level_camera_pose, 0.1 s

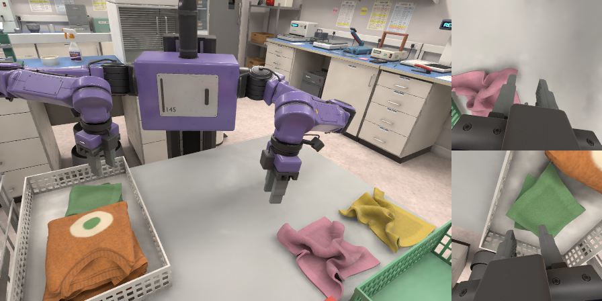R -316 415 588, -10 99 9, -41 4 -91, 37. L 138 407 494, -7 100 -2, -16 1 99, 34. Base. Camera 1319, 3 51 86, 100 -5 0
R421604397490599509459504409037 L534602373493600498484501599034 B500500500

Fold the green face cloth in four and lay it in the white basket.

R422605399492599507477505403037
